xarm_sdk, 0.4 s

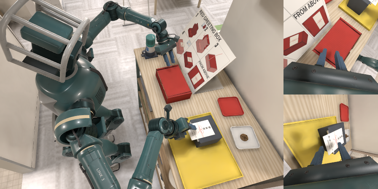R 483 -281 112, 73 0 -68, 68 -2 73, 45. L 534 114 128, 23 -49 -84, -90 -43 0, 27. Base. Camera 217 -519 878, 12 53 -84, 97 -25 -2
right.set_servo_cartesian([482.6, -280.6, 111.5, 133.2, -0.9, 89.5])
right.set_gripper_position(349)
left.set_servo_cartesian([534.4, 114.3, 127.7, 179.8, -32.7, -64.7])
left.set_gripper_position(208)
base.move(0.0, 0.0, 0.0)

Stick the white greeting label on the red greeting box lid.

right.set_servo_cartesian([495.7, -280.4, 96.0, 133.2, -0.9, 89.5])
right.set_gripper_position(233)
left.set_servo_cartesian([534.6, 114.2, 128.0, 179.9, -32.7, -64.6])
base.move(-0.1, 0.1, 0.0)
